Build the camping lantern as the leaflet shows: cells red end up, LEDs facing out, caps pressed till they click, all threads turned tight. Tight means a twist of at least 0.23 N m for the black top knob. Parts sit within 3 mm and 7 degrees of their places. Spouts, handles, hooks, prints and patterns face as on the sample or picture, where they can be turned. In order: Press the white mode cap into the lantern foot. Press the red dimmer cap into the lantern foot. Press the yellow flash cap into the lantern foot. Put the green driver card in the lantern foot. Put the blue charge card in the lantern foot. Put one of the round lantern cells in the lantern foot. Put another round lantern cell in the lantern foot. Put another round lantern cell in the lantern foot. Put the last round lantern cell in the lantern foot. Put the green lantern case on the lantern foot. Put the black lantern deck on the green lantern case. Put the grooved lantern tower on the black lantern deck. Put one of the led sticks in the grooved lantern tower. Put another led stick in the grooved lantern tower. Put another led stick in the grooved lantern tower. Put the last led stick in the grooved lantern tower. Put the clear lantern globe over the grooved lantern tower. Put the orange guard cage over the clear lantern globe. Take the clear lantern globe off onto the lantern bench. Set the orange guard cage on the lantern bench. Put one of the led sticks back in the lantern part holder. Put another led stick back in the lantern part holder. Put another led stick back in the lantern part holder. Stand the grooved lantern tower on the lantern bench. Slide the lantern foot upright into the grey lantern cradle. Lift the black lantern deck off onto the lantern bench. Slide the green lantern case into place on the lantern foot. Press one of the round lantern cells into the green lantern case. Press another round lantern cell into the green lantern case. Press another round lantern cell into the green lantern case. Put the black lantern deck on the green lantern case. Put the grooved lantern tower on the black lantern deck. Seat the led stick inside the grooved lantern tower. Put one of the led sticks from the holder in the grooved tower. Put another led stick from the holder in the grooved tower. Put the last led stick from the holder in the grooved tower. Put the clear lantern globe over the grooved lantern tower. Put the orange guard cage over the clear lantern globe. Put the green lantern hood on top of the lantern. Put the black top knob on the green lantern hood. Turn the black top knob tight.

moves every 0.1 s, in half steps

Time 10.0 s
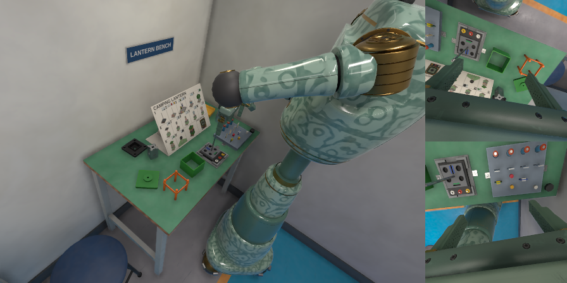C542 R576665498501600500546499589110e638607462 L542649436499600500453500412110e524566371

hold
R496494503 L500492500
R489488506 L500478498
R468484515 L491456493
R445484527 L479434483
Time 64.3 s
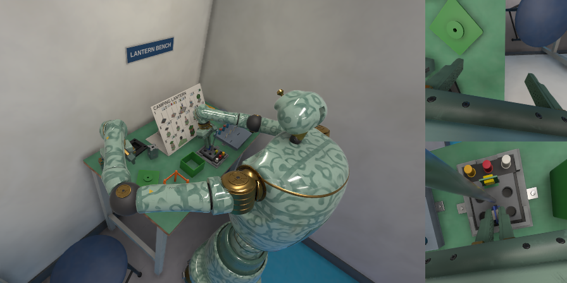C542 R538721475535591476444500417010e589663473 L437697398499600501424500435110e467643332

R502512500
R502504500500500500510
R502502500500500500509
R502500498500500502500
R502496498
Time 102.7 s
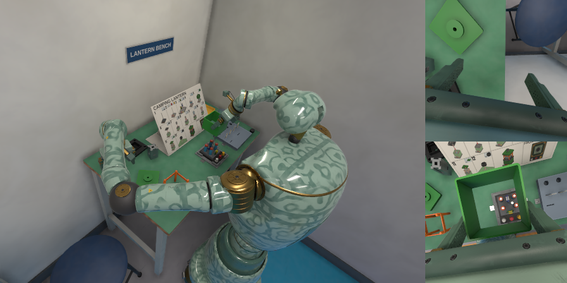C542 R539665463465590526558500581095e613628494 L436698399499600501424500435110e467643332

R540530550500496500500
R522544525e535548505
R507566509e516560498
R502586500
R502596498
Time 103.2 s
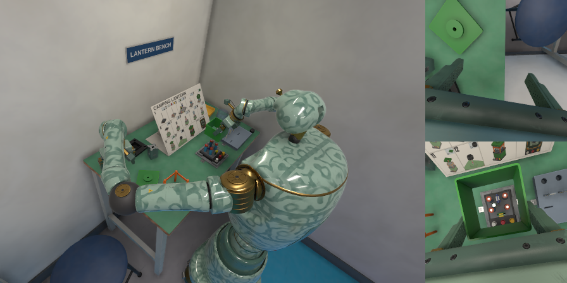C542 R544683470465590525557499582095e624642496 L436698399499600501424500435110e467643332

R502596498
R500580500
R500558498
R502534498
R502516498
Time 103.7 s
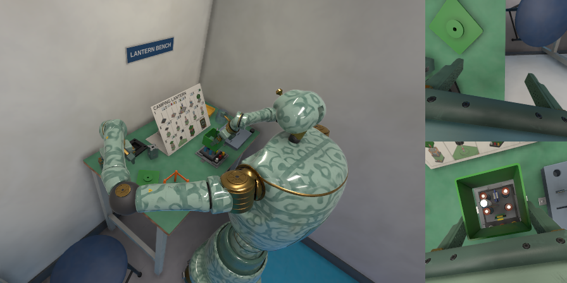C542 R544700470465590525557499582095e626655493 L436697399499600501424500435110e467643332

hold
R500500500
hold
hold
R502508500
R500520500
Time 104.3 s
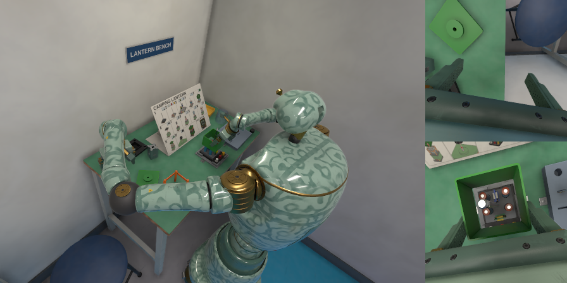C542 R544702470465590525557499582095e626656493 L436698399499600501424500435110e467643332

R500536500
R502548498
R502548498
R502540498
R502530500
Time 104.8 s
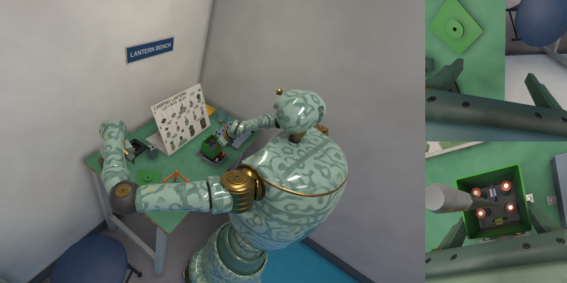C542 R545714470465590525557499582095e628663490 L436698399499600501424500435110e467643332

R502522500
R500518498
R500514500
R500506500
hold
hold
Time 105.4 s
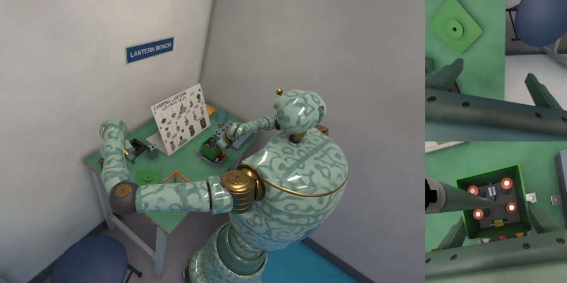C542 R544717470465590525556499583095e628665489 L437697399499600501424500435110e467643332

R502504500500500500511
hold
hold
hold
hold
hold
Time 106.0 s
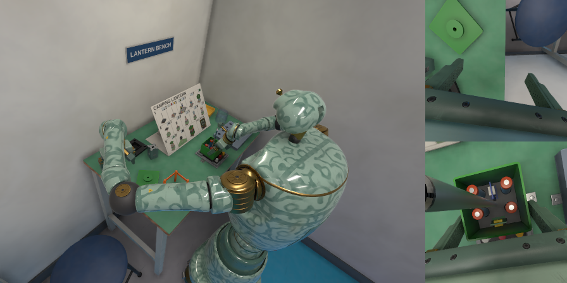C542 R545717470465590525556499583106e629665489 L436697399499600501424500435110e467643332

R500486500 L502502514500500500460
R500470500 L503504530500500502460
R500456502 L503508558503496504460
R504450499 L505512584507494505500
R522458497498500498500 L505516600512490510500
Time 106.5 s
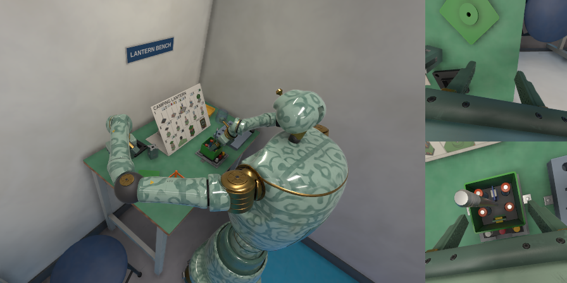C542 R545708470465590525556499583106e628661491 L437700413496600504426500433069e467645342

R540472500497500494500 L504518607515486516500
R554480522494500489500 L505520611517484520500
R560482549490500485500 L503522611519480521500
R558484572487500484500 L501526611520478523500
R554486587487500482500 L500530607520478525500
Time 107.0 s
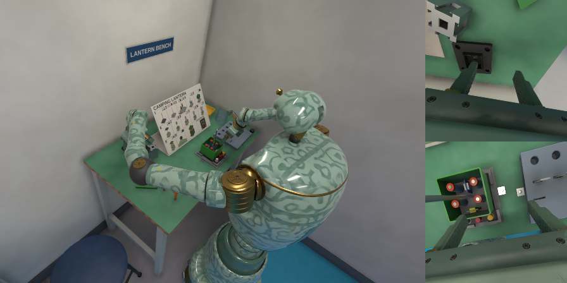C542 R560703482475595517556499583106e641653494 L438706443477596517439499421064e472650362

R553488591489500481500 L499538597520478527500
R553488591489500481500 L499546585518480528500
R554490591489502483500 L499548557513486520500
R556490590490502485500 L500544528508494511500
R556492588492500485500 L499532508
